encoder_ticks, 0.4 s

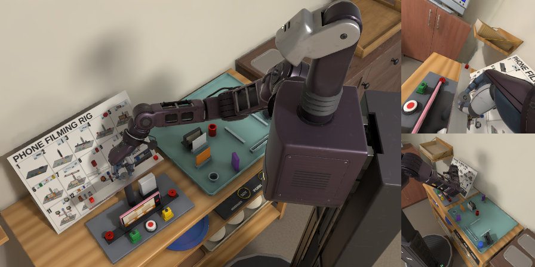R joints 25 30 -28 86 55 -60 -10, 519 -132 180, -9 18 -98, 85 53 2, 11, tips 14 23 104, 14 56 106, 5 38 52, -9 36 47, -18 35 43. Torso joints 830. Base. Camera 188 528 1184, 9 -64 -76, -99 -13 -1
2335,2393,1726,3031,2671,1360,1936,11,14,23,104,14,56,106,5,38,52,-9,36,47,-18,35,43,830,0,0,2048

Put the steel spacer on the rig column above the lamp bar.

2333,2387,1723,3011,2672,1375,1922,0,15,40,99,16,38,99,5,38,52,-9,36,47,-18,35,43,830,0,0,2048
